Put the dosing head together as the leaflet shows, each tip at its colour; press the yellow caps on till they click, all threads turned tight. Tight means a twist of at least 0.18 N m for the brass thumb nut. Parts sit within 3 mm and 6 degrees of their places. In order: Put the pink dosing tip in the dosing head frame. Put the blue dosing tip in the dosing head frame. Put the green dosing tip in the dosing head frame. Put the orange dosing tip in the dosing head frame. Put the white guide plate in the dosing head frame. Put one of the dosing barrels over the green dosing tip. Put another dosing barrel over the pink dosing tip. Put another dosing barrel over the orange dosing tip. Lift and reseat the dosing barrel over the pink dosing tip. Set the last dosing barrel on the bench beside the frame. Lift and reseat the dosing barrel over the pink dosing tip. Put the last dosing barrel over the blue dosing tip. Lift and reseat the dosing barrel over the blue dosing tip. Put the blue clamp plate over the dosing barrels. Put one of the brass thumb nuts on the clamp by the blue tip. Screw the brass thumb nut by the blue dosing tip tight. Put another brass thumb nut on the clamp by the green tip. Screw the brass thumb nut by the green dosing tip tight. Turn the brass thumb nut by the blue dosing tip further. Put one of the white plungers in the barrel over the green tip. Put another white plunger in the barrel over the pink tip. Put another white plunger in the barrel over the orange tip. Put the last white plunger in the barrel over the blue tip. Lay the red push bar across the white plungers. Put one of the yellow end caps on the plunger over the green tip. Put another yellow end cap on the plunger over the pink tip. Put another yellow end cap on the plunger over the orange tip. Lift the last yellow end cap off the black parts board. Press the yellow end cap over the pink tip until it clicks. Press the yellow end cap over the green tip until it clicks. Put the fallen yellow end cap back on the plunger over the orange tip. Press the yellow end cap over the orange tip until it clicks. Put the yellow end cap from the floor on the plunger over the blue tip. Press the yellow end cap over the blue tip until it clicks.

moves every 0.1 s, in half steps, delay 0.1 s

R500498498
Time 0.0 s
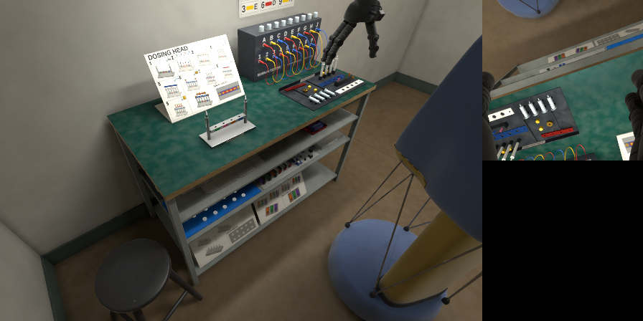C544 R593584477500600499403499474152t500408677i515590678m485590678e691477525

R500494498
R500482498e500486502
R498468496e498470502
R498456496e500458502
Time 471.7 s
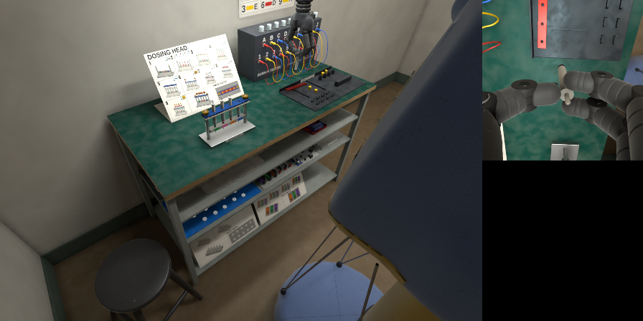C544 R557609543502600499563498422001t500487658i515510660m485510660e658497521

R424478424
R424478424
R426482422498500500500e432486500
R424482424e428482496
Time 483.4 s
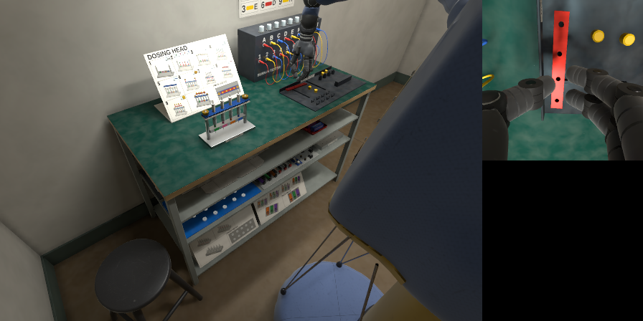C544 R571646569495600495563500422009t500481677i515513678m485513678e667522526

Rt500501500
Rt500507497i500494498m500494498
Rt500502499i500499499m500498499
Rt500509497i500494498m500494498
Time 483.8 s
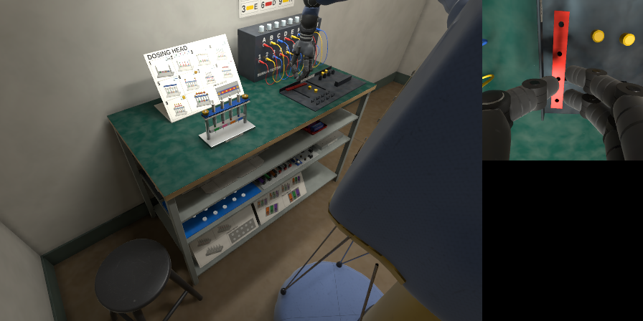C544 R571646569495600495563500422000t500487675i515510677m485510677e667522526

Rt500513495i500491496m500490496
Rt500514494i500490496m500490496
Rt500494503i500506502m500506502
Ri500507503
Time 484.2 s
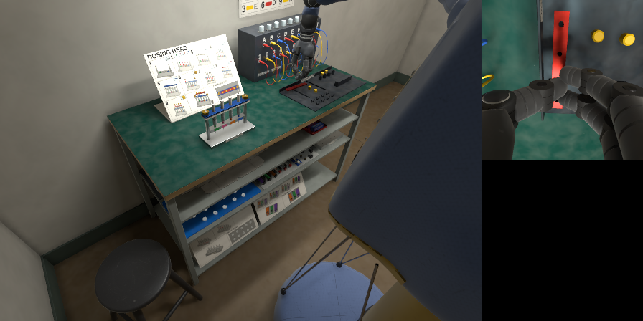C544 R571646569495600495563500422000t500493673i515506675m485506676e667522526

R500504496
R500522496
R498536496
R498536498e500538506
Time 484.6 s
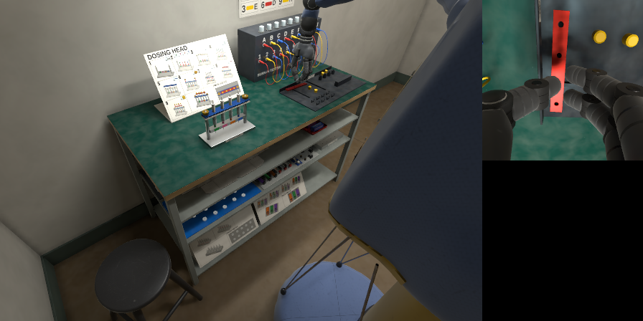C544 R570651569495600495563499422003t500487676i515512678m485512678e666525527

R500528498e508542504
R502516496
R500508496
R498500498502500502500
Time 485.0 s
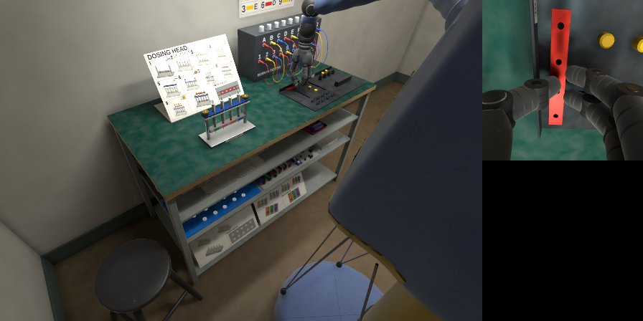C544 R571656569495600495563500422003t500487676i515512678m485512678e666530527

Rt500499501
hold
Rt500498501
R502498496
Rt500497501
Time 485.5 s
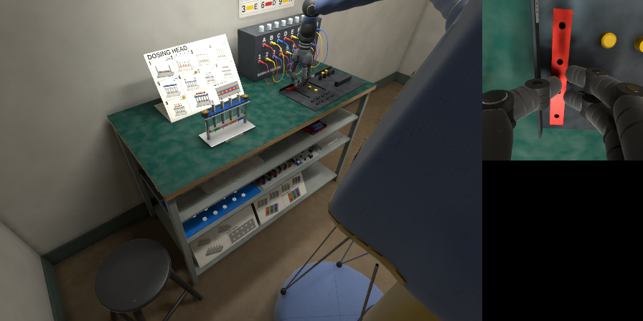C544 R570656569494600496563501422002t500487676i515512678m485512678e667530527

R500496496
Rt500497501
hold
Rt500500501
Rt500501500
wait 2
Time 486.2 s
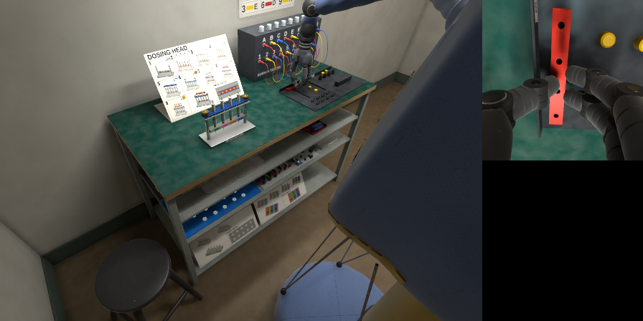C544 R571656569494600496563500422004t500485677i515512678m485512678e667530527

R502496498
hold
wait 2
Rt500506499i500495500m500496500
hold
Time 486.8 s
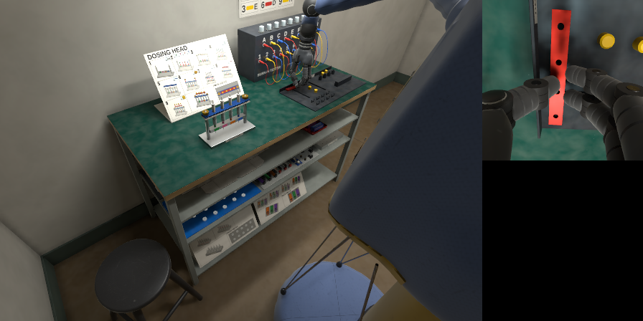C544 R571655569494600496563500422003t500486677i515512678m485512678e667530527

R500498496i500495500m500496500
Rt500501499i500499499m500499499
R500494498t500503498i500497498m500498499
R500486498t500504498i500496498m500497499
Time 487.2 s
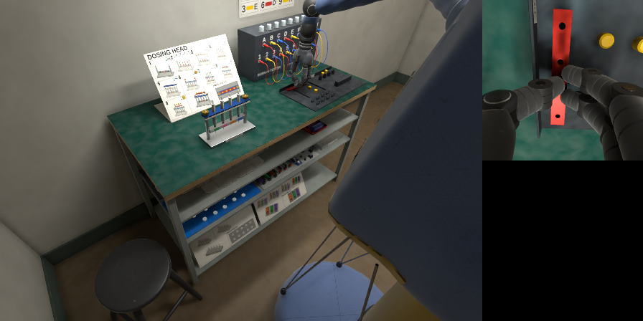C544 R571655569494600496563500422000t500491675i515508677m485508677e668530527

R496474494t500505499i500496499m500497499
R491458487t500504499m500497499
R479446475t500505499i500496499m500497499
R460442456500500498500t500505498m500496499
